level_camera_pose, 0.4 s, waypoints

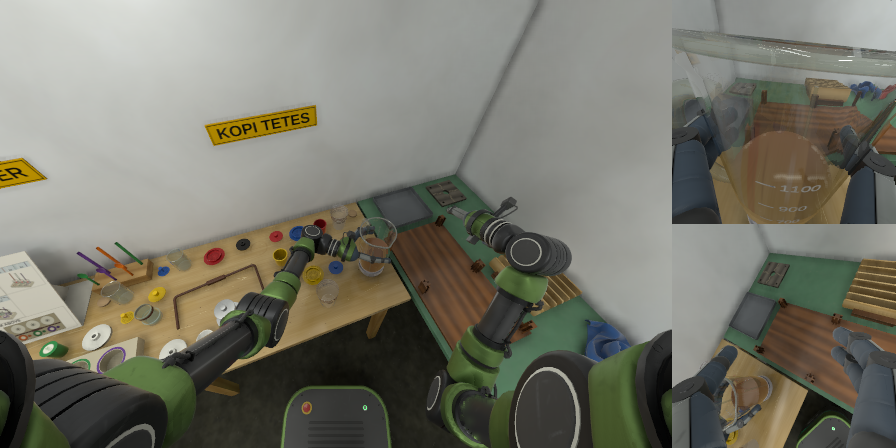R 364 531 417, 25 73 63, 77 25 -59, 105, tips 0 -62 146, 12 61 146, -12 61 146. L 146 731 491, 94 15 32, 33 0 -95, 120, tips 0 77 144, 12 -60 146, -12 -59 146. Base. Head 0 52. Camera 896, 0 78 62, 100 0 0
R591633354525573563577525441105t500500500i500500500m500500500 L537683373594515532533500405120t500500500i500500500m500500500 B500500500 E500500

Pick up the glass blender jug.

R591633354525573563577525441106 L536678372593515534534501406056t500456507i500531500m500530500
